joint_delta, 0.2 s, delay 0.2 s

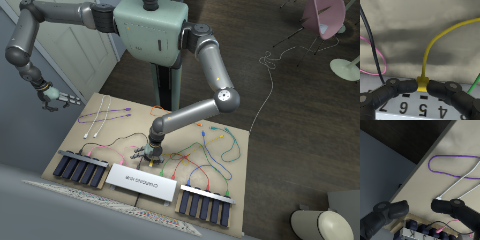R joints 104 84 -110 110 -70 3 -14, 466 -436 138, 19 16 -97, -65 76 0, 26, tips 0 -23 129, 23 101 130, 0 21 130, -23 103 129. L joints 92 33 -118 103 -49 -25 63, 591 136 48, 42 -9 -90, 5 100 -7, 10, tips 0 17 130, 23 -103 129, 0 -10 131, -23 -104 128. Torso joints 770. Base. Camera 768 306 966, -46 -8 -89, -26 96 5

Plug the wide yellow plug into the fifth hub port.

R500500500501500500500499t500500500i500502499m500500500r500500500 L495490495466519514484490t500487492i500500500m500520486r500500500 B500500500
